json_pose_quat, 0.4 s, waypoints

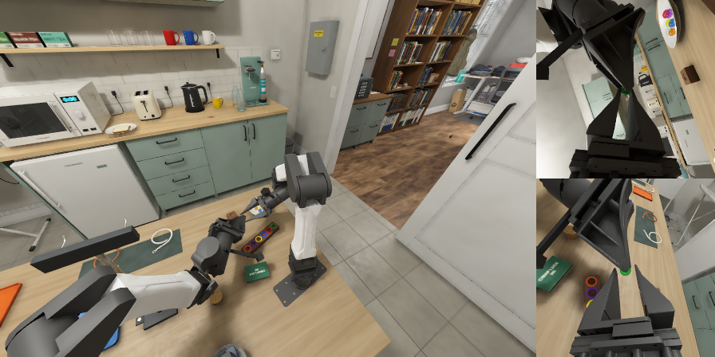R 305 -233 139, 19 89 -42, 88 4 48, 29. L 300 -219 140, 74 -67 7, 45 42 -79, 15. Camera -90 -50 658, 63 -46 -62, -59 -81 0
{"right": {"position": [0.305, -0.233, 0.139], "rotation": [0.212, -0.483, -0.689, -0.497], "gripper": 0.029}, "left": {"position": [0.300, -0.219, 0.140], "rotation": [0.496, -0.060, 0.680, -0.537], "gripper": 0.015}}

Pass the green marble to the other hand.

{"right": {"position": [0.305, -0.234, 0.139], "rotation": [0.211, -0.484, -0.688, -0.498], "gripper": 0.073}, "left": {"gripper": 0.010}}
